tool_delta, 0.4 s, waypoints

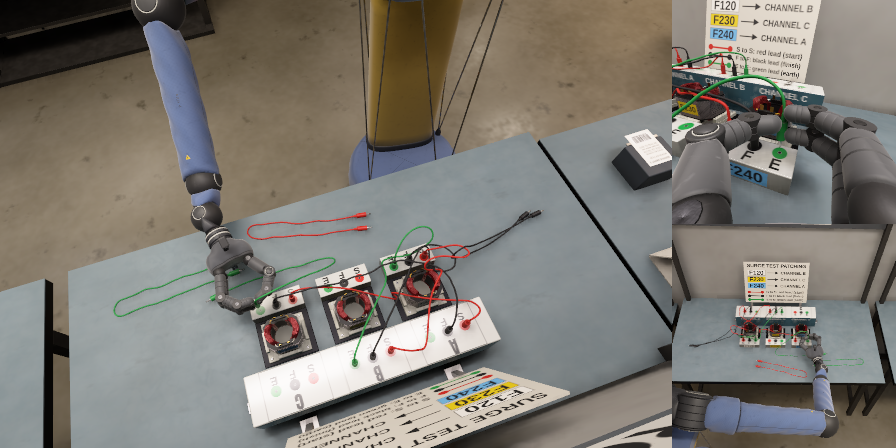R -225 903 270, 53 6 -84, -84 -5 -54, 2, tips 0 -14 158, 15 9 160, -15 12 160. Base. Camera 992, -4 89 46, 100 5 0

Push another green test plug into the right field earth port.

R499501501499501501498t500508495i500494497m500492496 B500500500
